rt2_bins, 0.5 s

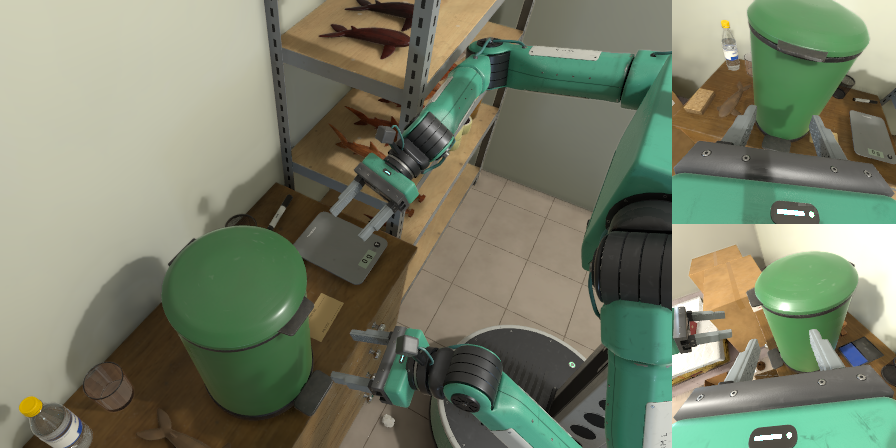R 514 299 399, 27 86 -44, 95 -30 0, 66. L 403 489 314, 89 12 -44, 13 -99 -1, 70. Camera 243 797 1079, 33 -54 -77, -85 -52 0

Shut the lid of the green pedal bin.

0 128 128 128 128 128 128 102 127 128 129 128 128 128 92
